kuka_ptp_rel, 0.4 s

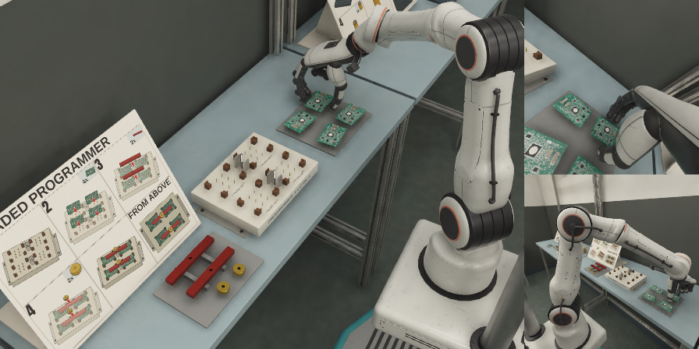R joints 42 10 112 33 41 -81, 545 -301 27, 2 0 -100, 100 -5 2, 63, tips 22 25 177, 34 109 178, 9 108 178, -14 57 94, -30 56 85. Torso joints 396. Base. Camera 20 961 1121, 34 -61 -71, -88 -48 0

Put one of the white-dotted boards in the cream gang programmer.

PTP_REL {A1 0.01, A2 -0.16, A3 0.12, A4 -0.05, A5 0.04, A6 0.03}
GRIP(54.7)
SET_thumb({thumb_x -0.1, thumb_y 4.7, thumb_z -0.1})
SET_index({index_x 0.0, index_y -6.1, index_z 0.0})
SET_middle({middle_x 0.0, middle_y -5.2, middle_z -0.1})
